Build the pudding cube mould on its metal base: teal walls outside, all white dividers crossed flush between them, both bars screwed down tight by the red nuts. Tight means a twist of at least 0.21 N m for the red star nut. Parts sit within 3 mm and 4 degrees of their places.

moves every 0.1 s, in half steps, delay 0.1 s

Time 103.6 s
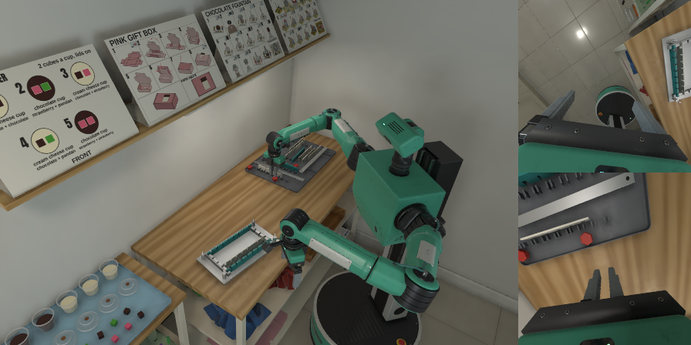C536 R527807672500600501577500436015e605747720 L535754463500600500475500597110e614713416

R522498604e562524506
R522498607502498501500
R525498604502498501500
R525498604
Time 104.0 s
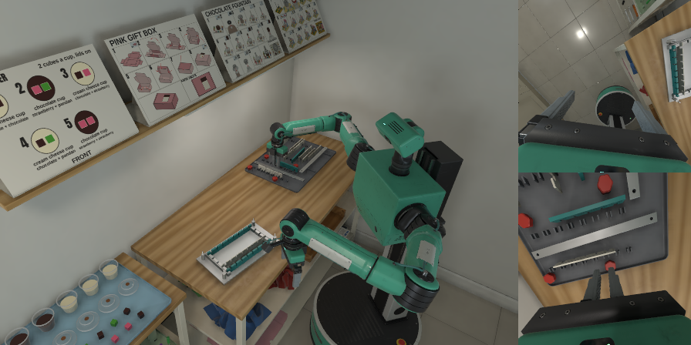C536 R532806696500600500578500438015e620753721 L535754463500600500475500597110e614713416

R522498604503498500500e534510499
R522498607503496500500e527510498
R522498604e520510498
R523498603502498501500e517508498
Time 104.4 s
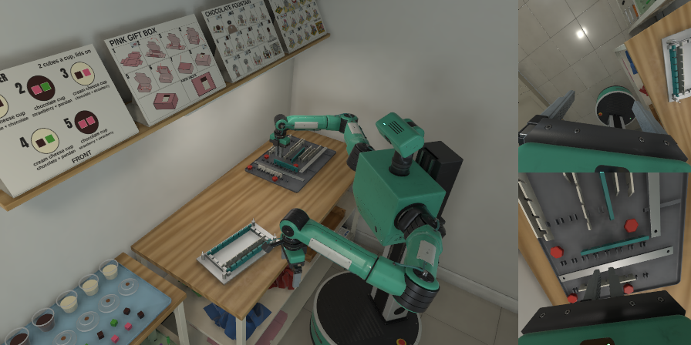C536 R536807720500600501580500440015e629755721 L535754463500600500475500597110e614713416

R525496604502498501500e511502499
R523496606502498501500e503500500
R523498606503496500500e493492502
R523498606e489496501
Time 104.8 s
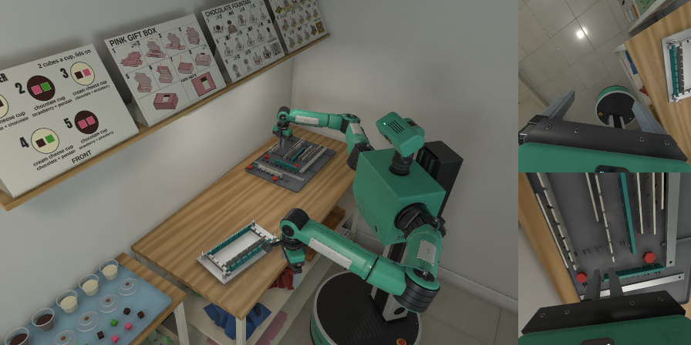C536 R541807743500600500581500441015e632756721 L535754463500600500475500597110e614713416

R522496604502498501500
R522496604502498501500
R522502604503498500500
R520506603503498500500e453490501
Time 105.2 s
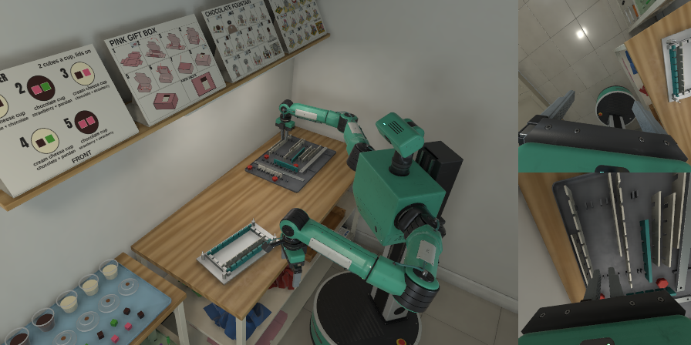C536 R546807767500600500582500443015e628754721 L535754463500600500475500597110e614713416

R519514592503498500500e450494499
R516522579503498500500
R513526561
R509524540
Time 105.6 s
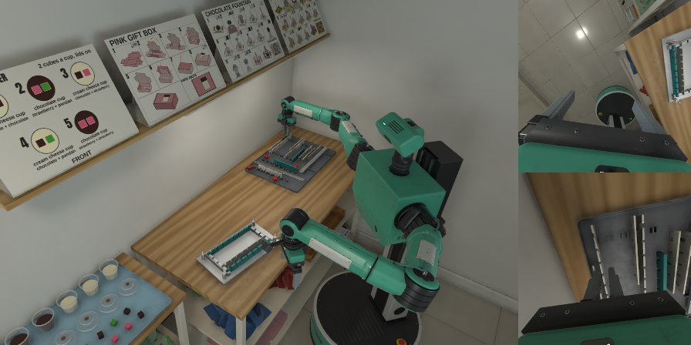C536 R550812786501600500583499444015e617752721 L535754463500600500475500597110e614713416

R505516522
R503508510
R500502503502498501500
hold
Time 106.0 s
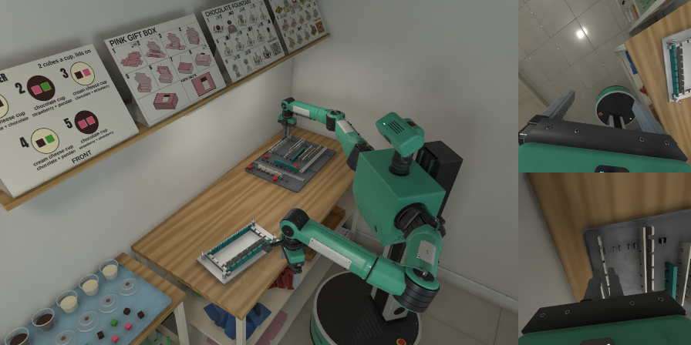C536 R550816791501600500583500444015e611751720 L535754463500600500475500597110e614713416

R503498500502500501500
hold
hold
R502496497
hold
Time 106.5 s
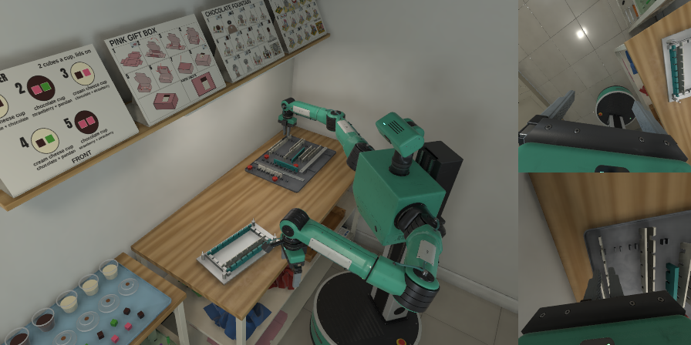C536 R550816791500600501583500445015e612751721 L535754463500600500475500597110e614713416

hold
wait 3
R501496496
hold
hold
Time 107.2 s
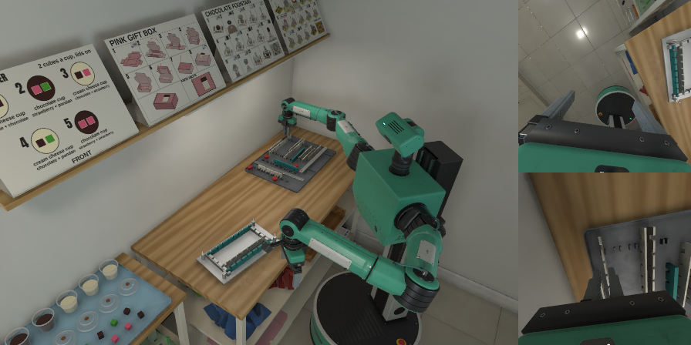C536 R550816790500600501583500445015e612751721 L535754463500600500475500597110e614713416

hold
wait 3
R501510496
R501524493
R502530494498500499500
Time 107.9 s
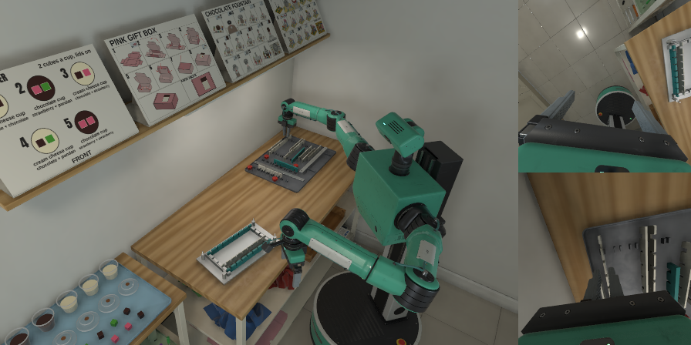C536 R550818790500600501583501445015e612751721 L535754463500600500475500597110e614713416

R502528497
R503522500
R504514501
R503506500
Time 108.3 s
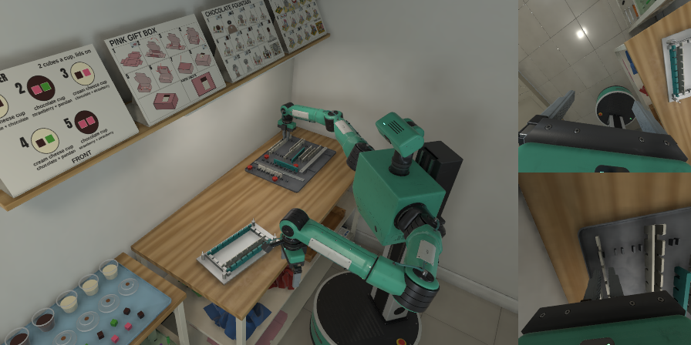C536 R550824790501600500583499445015e610751720 L535754463500600500475500597110e614713416

hold
hold
R502496497502500501485
hold
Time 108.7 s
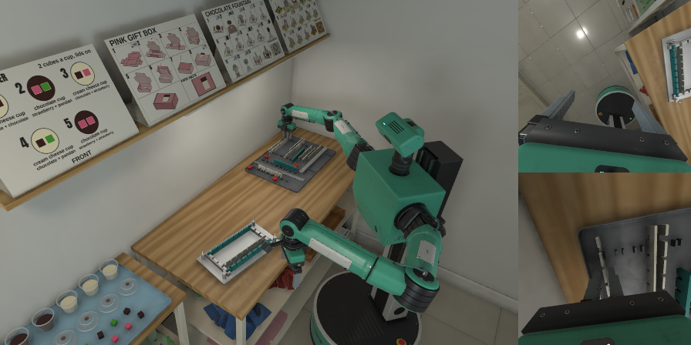C536 R550825790501600500583500445012e609751720 L535754463500600500475500597110e614713416

hold
hold
R502492497
R502470497
R502446494e512502504
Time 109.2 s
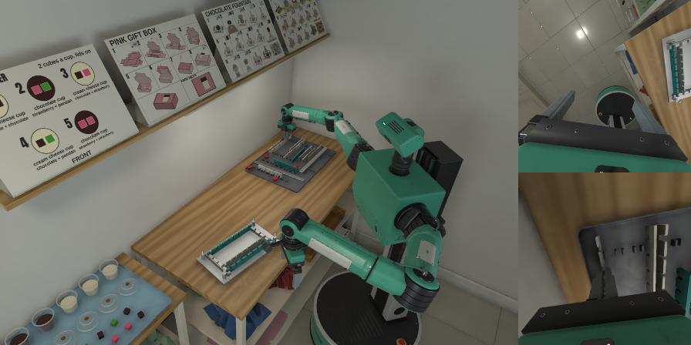C536 R550824790500600501583500445003e610751720 L535754463500600500475500597110e614713416

R496428476498502499500e523506503
R489420453
R486436428
R482460407
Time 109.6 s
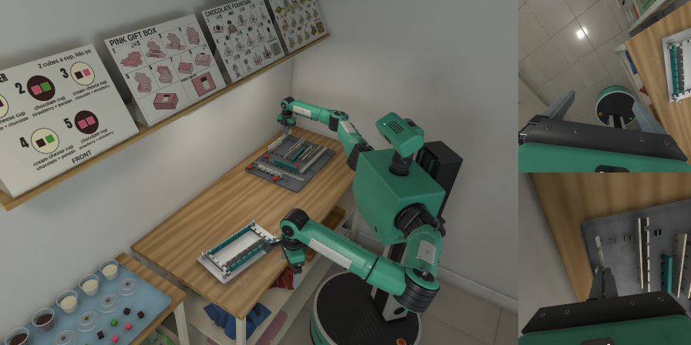C536 R549810785501600501583500444003e617752721 L535754463501600500475500597110e614713416

R480480397497502500500e541512500
R478490393497504500500e532516498
R475496390e522514497
R476498392497502500500
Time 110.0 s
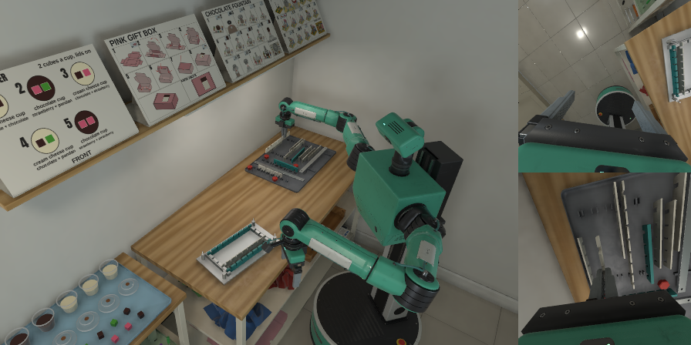C536 R544804764500600502582501442003e627754721 L535754463501600500475500597110e614713416

R479500391497502500500
R479500391497502500500e500502500
R478498390497504500500e494502501
R476498389e484502500
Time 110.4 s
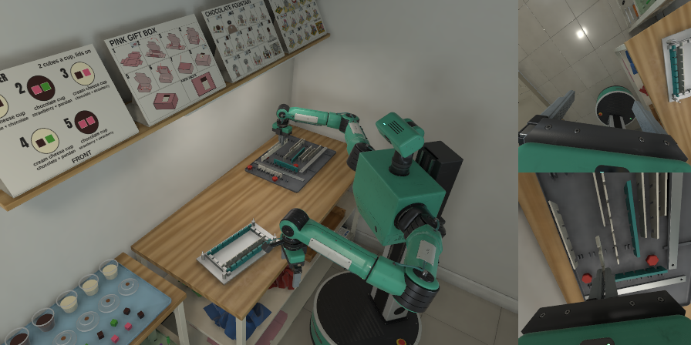C536 R539804741500600502581501441003e630755721 L535754463501600500475500597110e614713416

R478500390498502499500
R476500392498502499500
R479500391
R479498391497502500500e466494501
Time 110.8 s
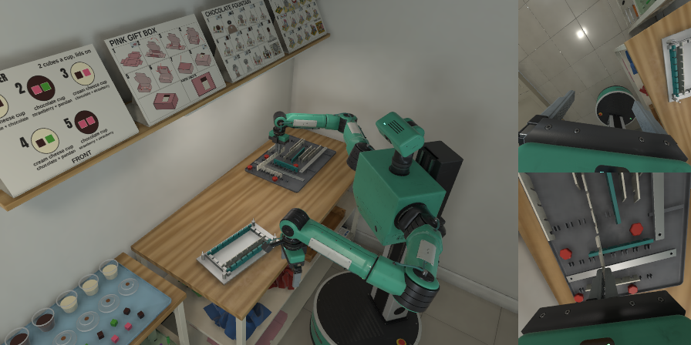C536 R534804718500600502579501439003e627754721 L535754463501600500475500597110e614713416

R479498394497504500500e459492500
R478498396e446490498
R478498393498502499500
R478496393
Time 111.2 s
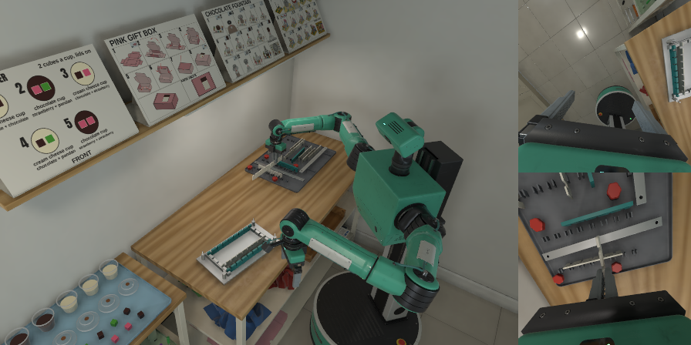C536 R529804695500600501578500438003e618752721 L535754463500600500475500597110e614713416

R479498394500502500500
R478498396499504502500
R478498396
R477496397500502500500
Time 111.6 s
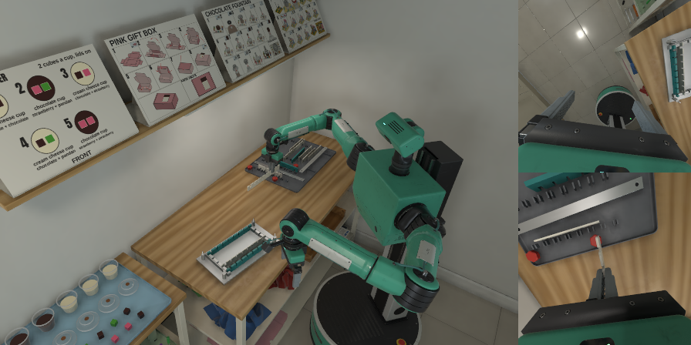C536 R523804672500600501577501436003e603747719 L535754463501600500475500597110e614713416

R479496399500502500500
R480496397500502500500
R478498396500504500500
R479498399e411470452
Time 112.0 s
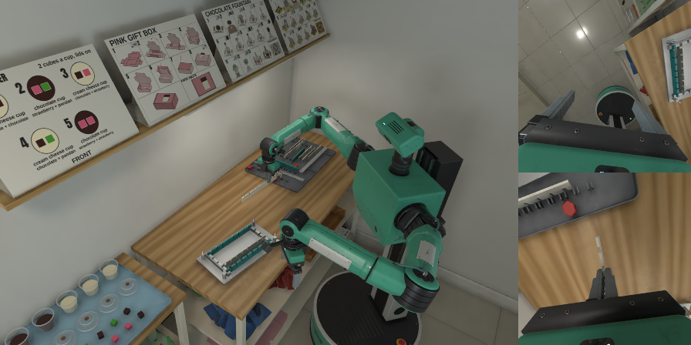C536 R518804649500600501576501435003e585742713 L535754463500600500475500597110e614713416

R479498399499502502500e411470445
R476494399499502502500
R478496396
R478498396500504500500
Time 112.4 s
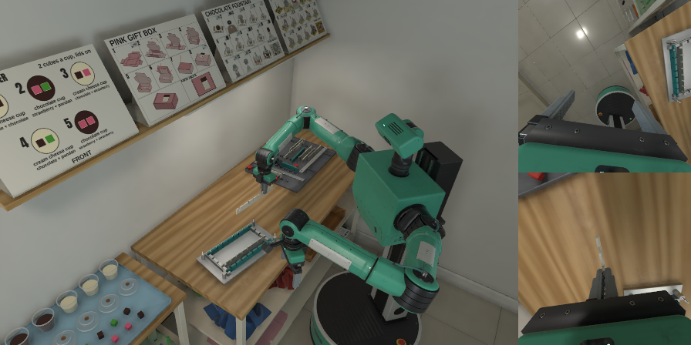C536 R513804626500600501575501433003e566736701 L535754463500600500475500597110e614713416

R477500397
R479498399499502502500
R479496399499502502500e432486415
R477496397499502502500
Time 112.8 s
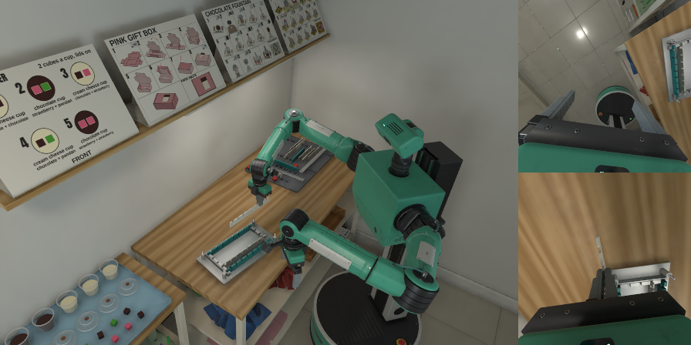C536 R508804603501600501573500432003e549733685 L535754463500600500475500597110e614713416

R477498397499502502500
R479500407499502502500
R486498443
R498498483
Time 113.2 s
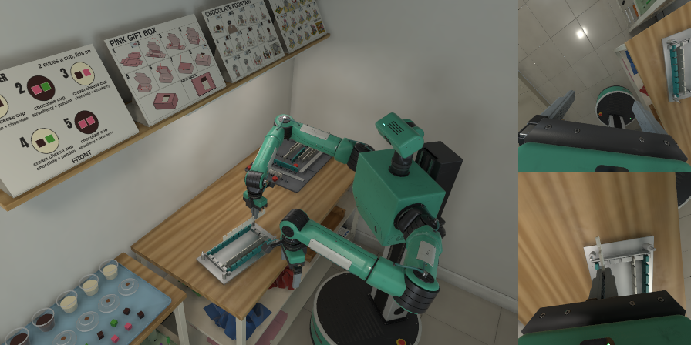C536 R503804580500600501572500431003e536732665 L535754463501600500475500597110e614713416

hold
hold
hold
hold
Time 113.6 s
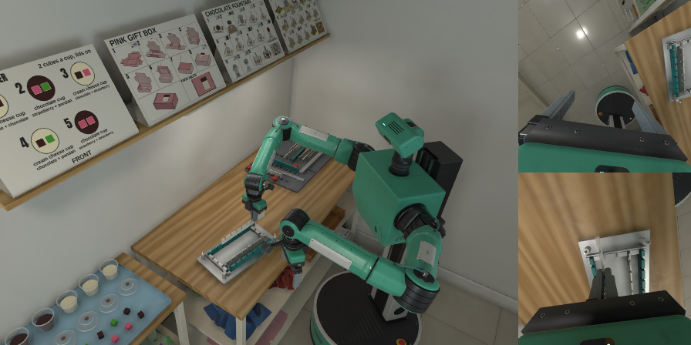C536 R503804578500600500572500431003e535732664 L535754463500600500475500597110e615713416

R500500503
hold
hold
hold
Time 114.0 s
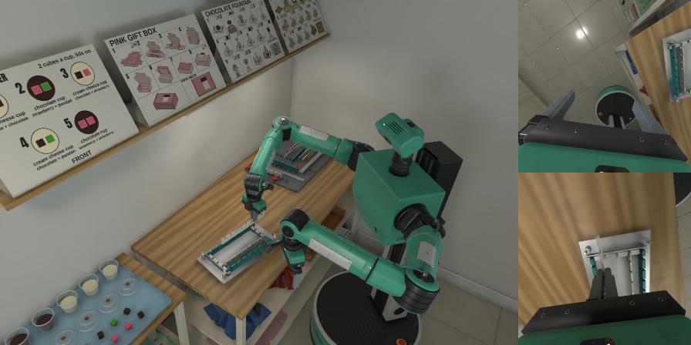C536 R502805578500600500572500431003e535732664 L535754463500600501475500597110e615713416

R502498501
hold
R497498482500502500500
R488500447
R485504429e470498425
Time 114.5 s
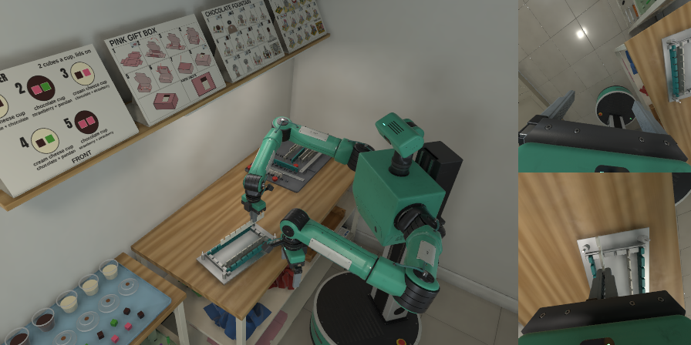C536 R501805575500600500571500430003e535732662 L535754463500600500475500597110e615713416

R487506439502502501500
R492504458
R498504480
R501502493
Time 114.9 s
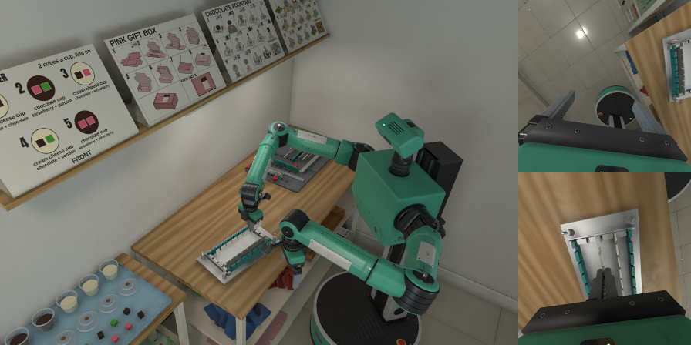C536 R499806563500600501571501429003e530732649 L535754462500600501475500597110e614713416

R501500498
hold
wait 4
R503498502
hold
